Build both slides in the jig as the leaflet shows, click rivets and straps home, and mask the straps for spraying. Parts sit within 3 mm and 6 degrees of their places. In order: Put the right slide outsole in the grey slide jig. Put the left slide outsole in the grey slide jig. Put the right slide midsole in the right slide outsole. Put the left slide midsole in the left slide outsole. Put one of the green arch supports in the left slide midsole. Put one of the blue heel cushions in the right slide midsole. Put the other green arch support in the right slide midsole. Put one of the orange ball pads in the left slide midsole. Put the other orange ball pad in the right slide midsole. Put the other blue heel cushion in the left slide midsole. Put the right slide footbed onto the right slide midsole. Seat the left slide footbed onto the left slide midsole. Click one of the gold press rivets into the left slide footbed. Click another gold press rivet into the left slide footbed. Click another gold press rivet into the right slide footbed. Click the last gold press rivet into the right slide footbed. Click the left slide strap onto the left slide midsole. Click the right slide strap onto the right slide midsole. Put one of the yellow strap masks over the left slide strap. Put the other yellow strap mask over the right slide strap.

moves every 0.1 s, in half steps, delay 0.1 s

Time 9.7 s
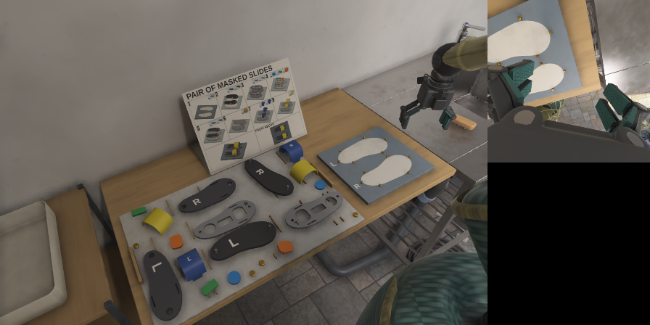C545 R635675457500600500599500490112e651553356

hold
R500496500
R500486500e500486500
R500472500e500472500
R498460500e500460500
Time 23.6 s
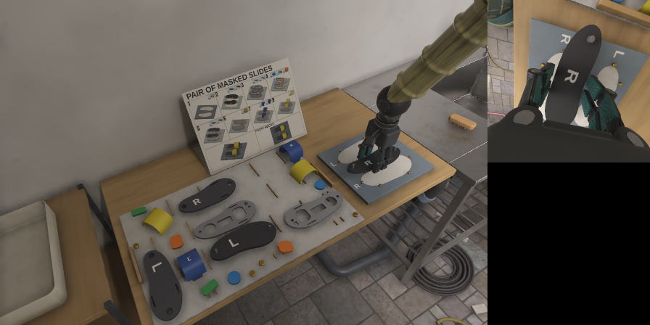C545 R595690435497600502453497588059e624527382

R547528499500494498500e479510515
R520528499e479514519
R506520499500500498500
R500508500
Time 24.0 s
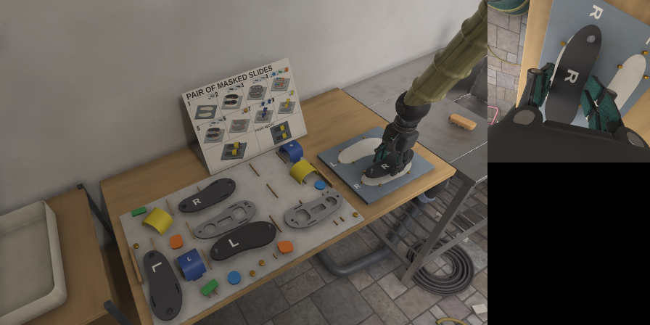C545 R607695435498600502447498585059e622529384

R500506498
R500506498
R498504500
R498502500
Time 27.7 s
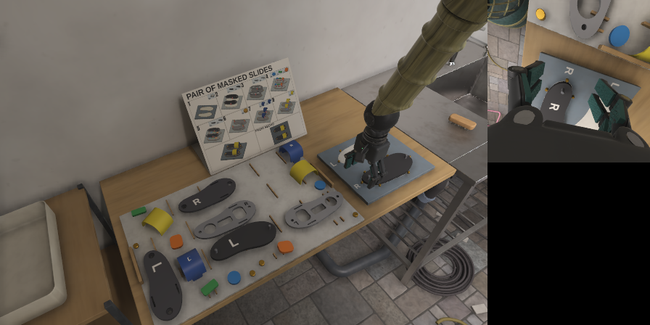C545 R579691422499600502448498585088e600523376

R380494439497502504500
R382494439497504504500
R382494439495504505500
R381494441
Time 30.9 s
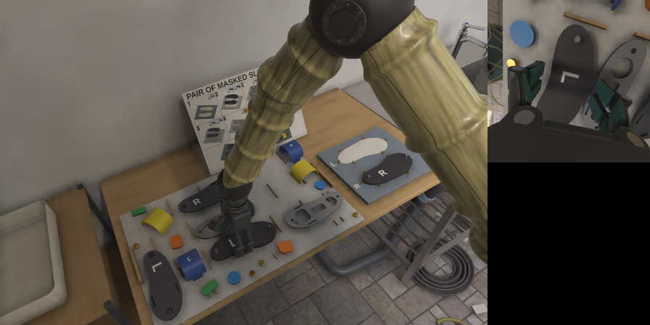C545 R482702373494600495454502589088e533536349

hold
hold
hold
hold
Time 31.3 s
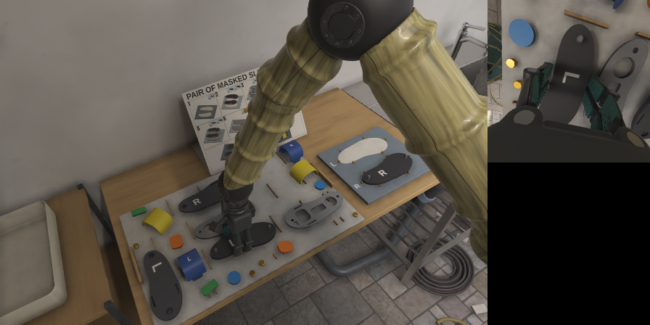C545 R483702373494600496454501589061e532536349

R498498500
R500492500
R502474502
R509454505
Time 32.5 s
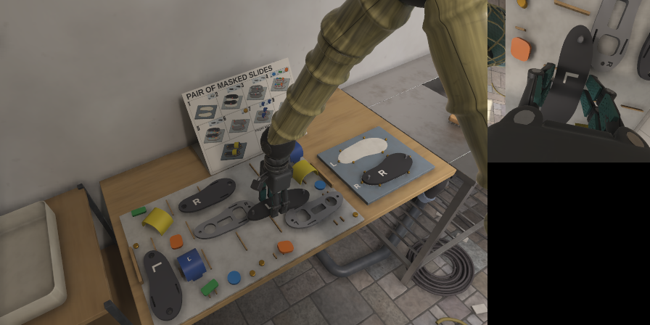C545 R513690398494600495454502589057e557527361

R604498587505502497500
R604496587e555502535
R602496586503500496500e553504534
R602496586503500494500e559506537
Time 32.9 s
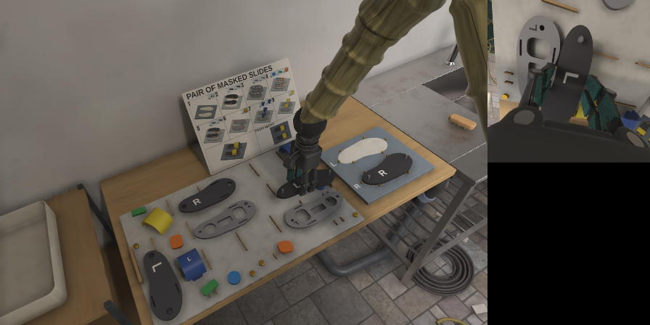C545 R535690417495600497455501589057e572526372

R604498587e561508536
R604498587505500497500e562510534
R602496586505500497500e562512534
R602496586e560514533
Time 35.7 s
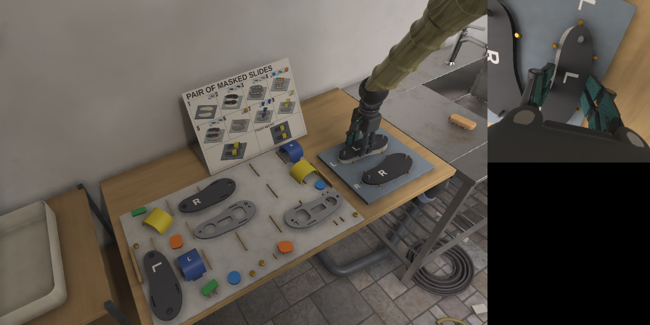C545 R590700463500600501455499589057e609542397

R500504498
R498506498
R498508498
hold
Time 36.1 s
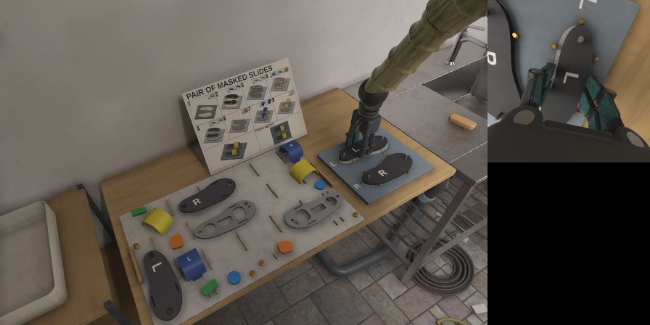C545 R590702463500600501455499589057e608543398

R500502498
hold
hold
hold
R500498500500500500524
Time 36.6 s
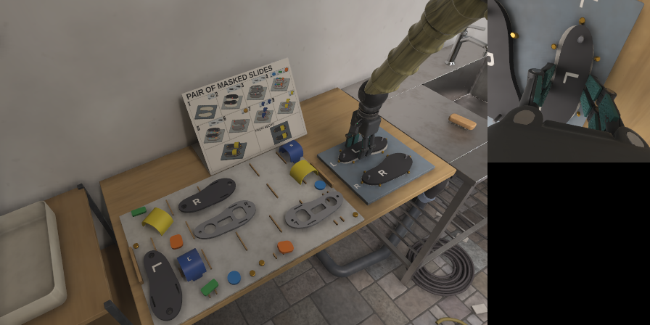C545 R590702463500600501455499589057e608543398

hold
hold
hold
R498488498
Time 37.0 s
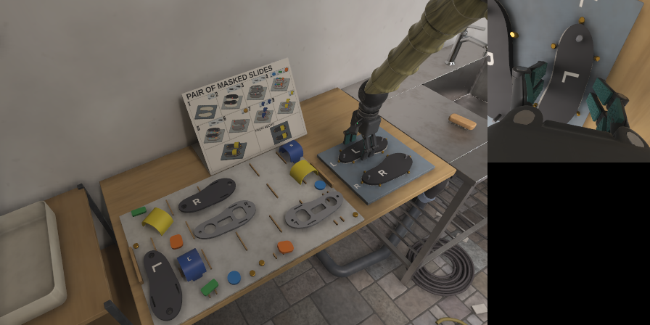C545 R590702463500600501455499589082e609543399

R497468495
R484454487
R461454474
R434464458500500498503
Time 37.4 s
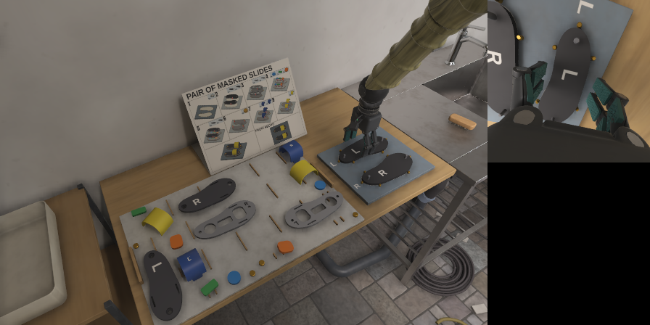C545 R589697462499600501455499589082e608540395

R409480444
R395490433500498500500e423482472
R391496433
R393498433498498500500
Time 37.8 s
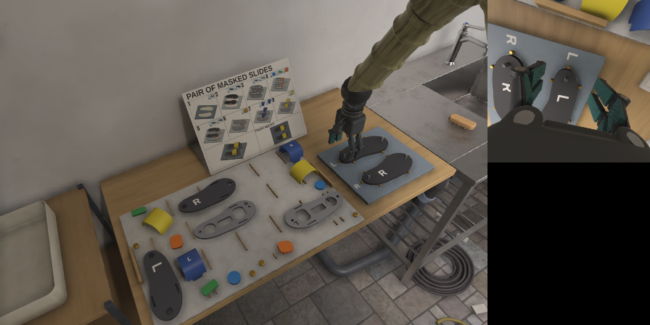C545 R571692452500600502454499589085e595533388

R394502437
R394502437498498502500
R393498435500496502500
R393496433
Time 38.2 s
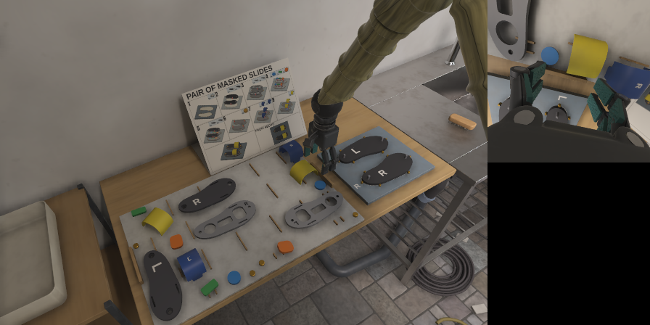C545 R548692438501600501453500588085e578532381

R391496433500498502500e424500456
R391498433498498500500
R391500435498496500500
R391498435
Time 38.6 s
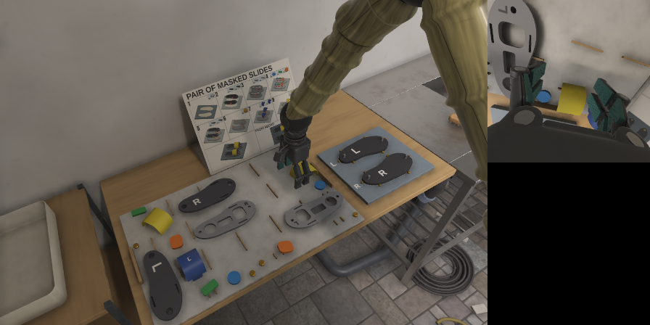C545 R525692423501600501451500587085e561531371

R393496435500498502500
R393498435500498502500
R393500435
R391498435500498502500e439514450
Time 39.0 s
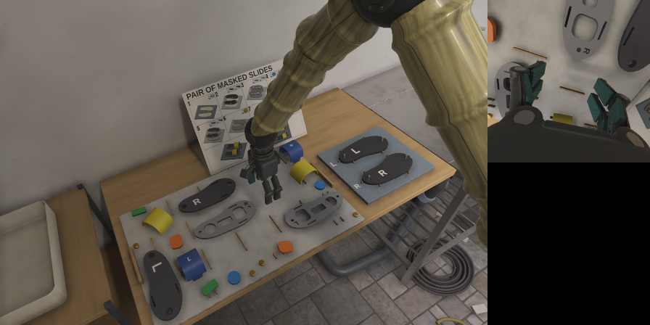C545 R501692409501600501450500586085e546533360

R393498435498496502500e439516448
R398500438e444520453
R409504446e451520460
R431512459e460522474
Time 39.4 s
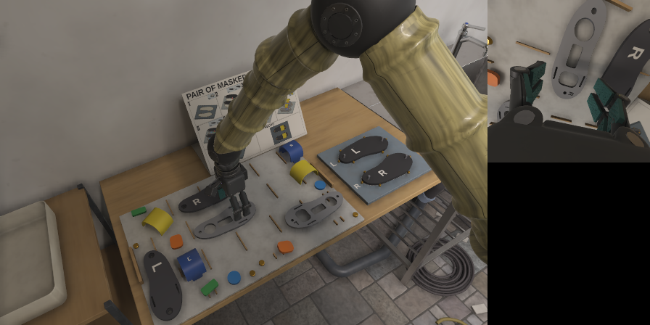C545 R476692394501600500448501585085e529538347

R459526476e469524491
R479530489e479522503
R494522497e491514509
R500514500e497508508
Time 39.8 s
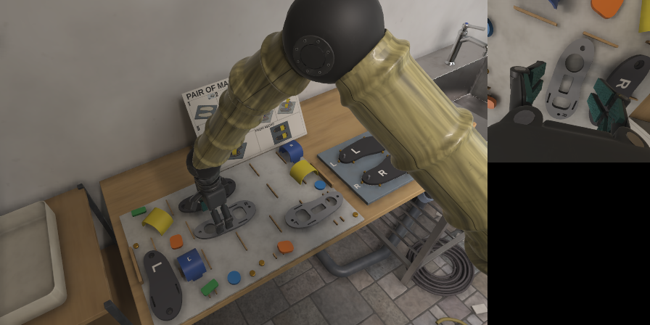C545 R468697389501600500448501585085e524542345

R500510500e497506506
R500508500e497504504
Re500502502
hold
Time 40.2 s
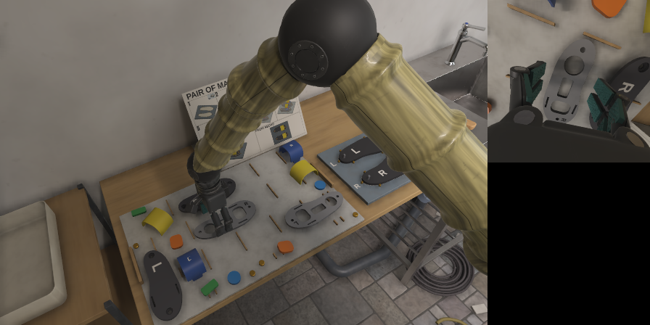C545 R467699389500600500448500585085e523543346

R500500498
hold
hold
hold
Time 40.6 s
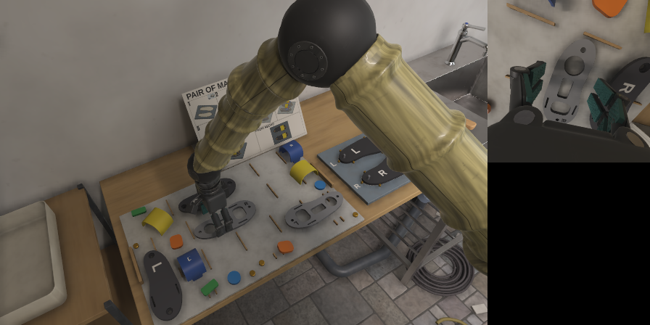C545 R467700389500600500448500585085e523544346

R502512498
R502524498
R500528498
R498520498
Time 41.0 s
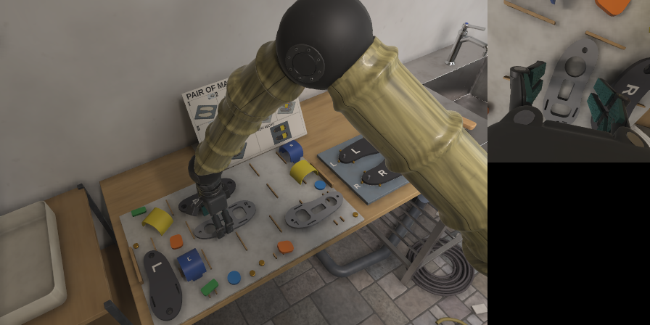C545 R468703389501600500448501585085e522546348

R500510498
R500504500502500502480
R500502500
R500500500500500500500
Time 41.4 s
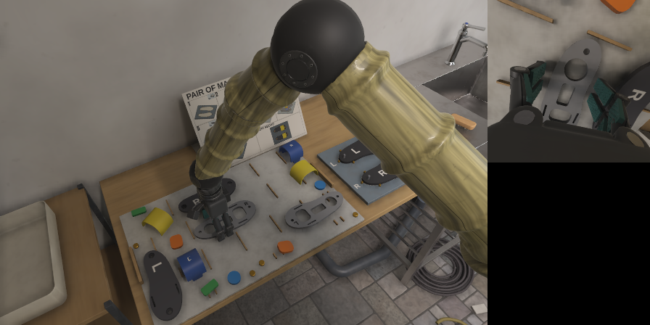C545 R468705389500600500448500585079e521547348

hold
hold
R502496500
R504490501
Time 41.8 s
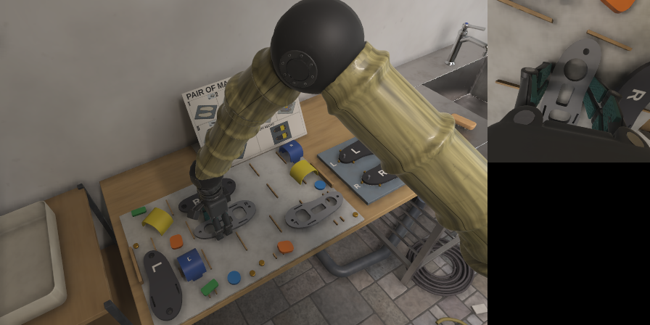C545 R468705389500600500448500585069e521547348

R506474501
R510458502
R531450509
R556454517
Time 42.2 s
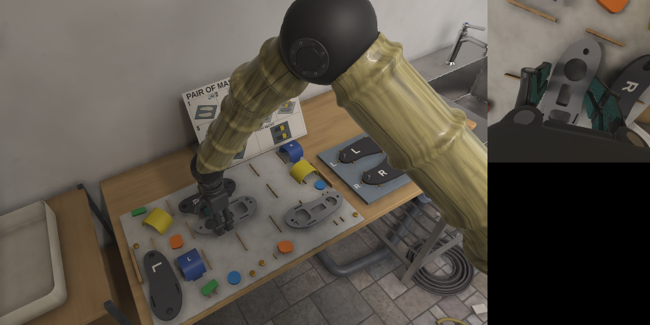C545 R470699389500600500448500585069e524543347

R585468527
R608482537
R618490538
R620492538
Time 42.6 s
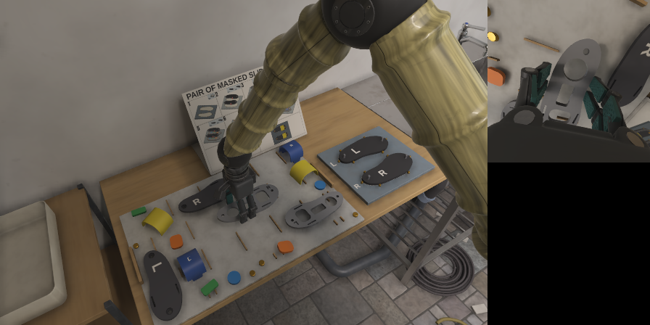C545 R489693396499600500448499585069e537534352

R620492538
R620492538e568476533
R620492538e568478531
R620492538e570482529
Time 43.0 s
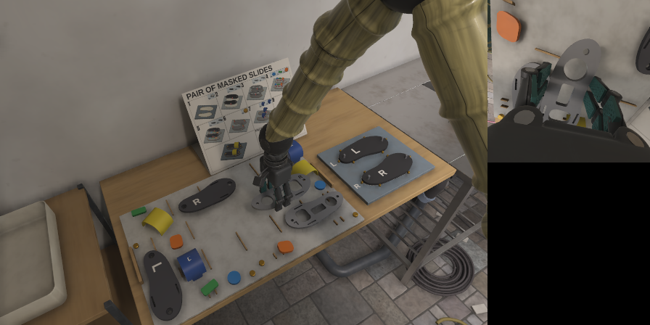C545 R515691404499600500448500585069e553528361

R620494538
R620494538
R619492540
R619492540
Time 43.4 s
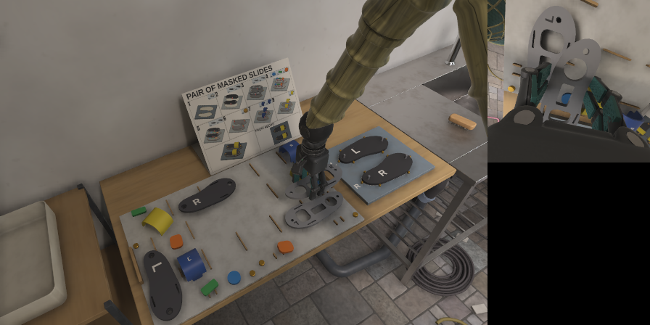C545 R541690413499600500448500585069e571524368

R620492538
R620492538
R619490540
R621490541e575496511
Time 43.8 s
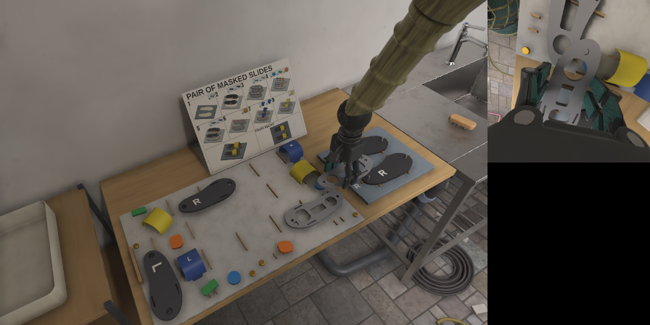C545 R567688421499600500448500585069e591522374

R621492541
R615492540
R606496536e556504506
R590502532e521506505
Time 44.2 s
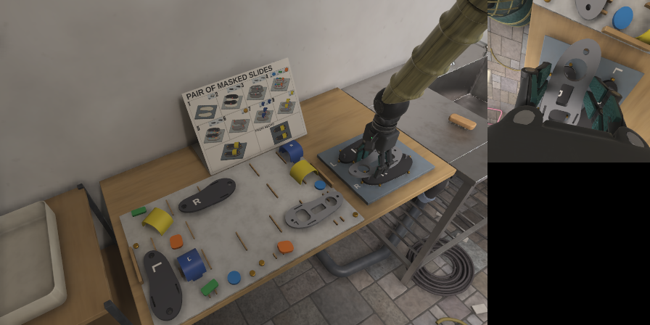C545 R592687429499600500448500585069e610522377

R561514522e494512513
R534524513e489516521
R515522508500498498500
R506516503
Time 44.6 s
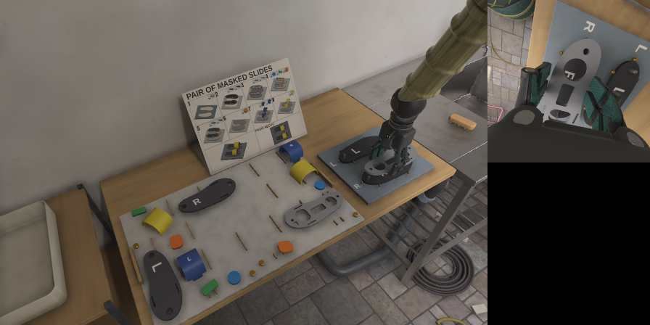C545 R603691433500600500448500585069e613525379

R500508500
R498506498
R498506498
hold
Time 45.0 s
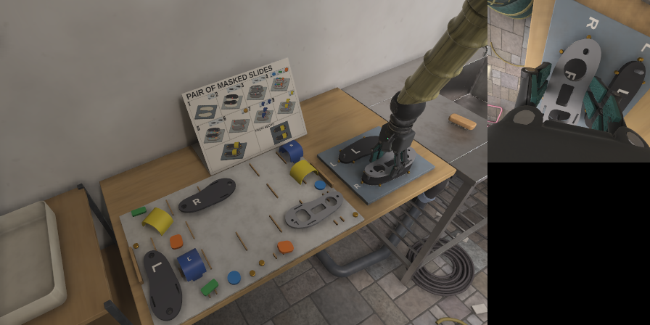C545 R604693433500600500447500585069e613527382

R500502500
hold
R500500498
hold
hold
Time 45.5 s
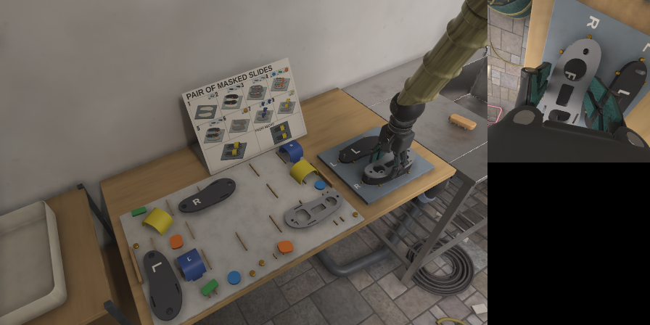C545 R604694433500600500447500585069e613527383

hold
R498506498502502500500
R498512498
R498512498
R498508500
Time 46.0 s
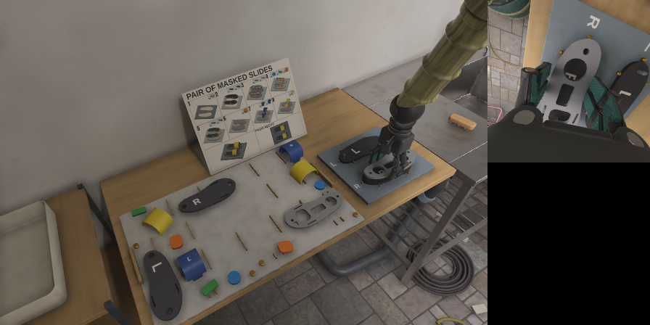C545 R604695433500600500448500585069e612528383

R500506500
R500506500
R500508498
R500512498
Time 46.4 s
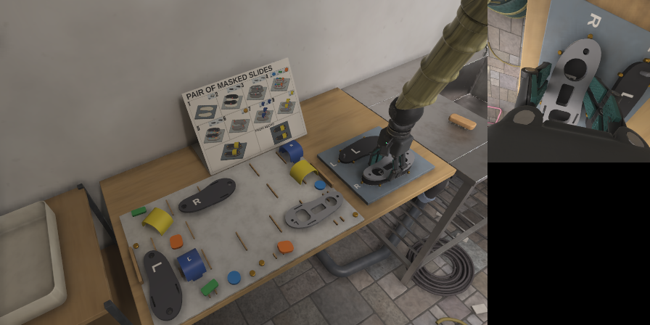C545 R604697433500600500448499585069e612530385

R500512498
R500510500
R500506500
R498504498
